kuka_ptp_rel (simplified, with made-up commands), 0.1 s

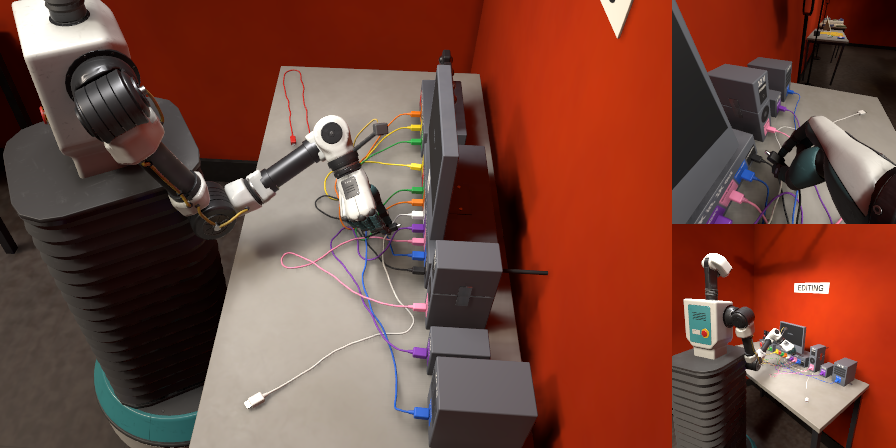R joints 18 -1 98 -50 -101 115, 463 -372 136, 49 -27 -83, -49 -87 0, 4, tips 16 33 125, 16 59 125, 7 45 63, -10 43 56, -21 42 51. Torso joints 366. Base. Camera -7 -1122 1089, 29 62 -73, 90 -43 0

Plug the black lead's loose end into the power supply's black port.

PTP_REL {A1 0.00, A2 -0.07, A3 0.02, A4 -0.09, A5 0.00, A6 -0.03}
GRIP(0.0)
SET_base({forward -4.1, left -9.6, turn_left 0.18})
